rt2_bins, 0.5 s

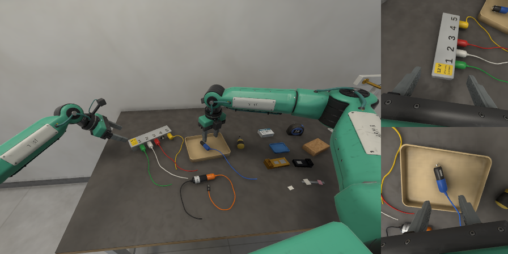R 599 -243 97, -1 0 -100, 26 -96 0, 52. L 711 149 113, 20 -61 -76, -95 -30 0, 86. Camera 138 -22 586, 73 -20 -65, -26 -96 0

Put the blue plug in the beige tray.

0 125 128 146 128 128 128 135 128 128 128 128 128 128 56
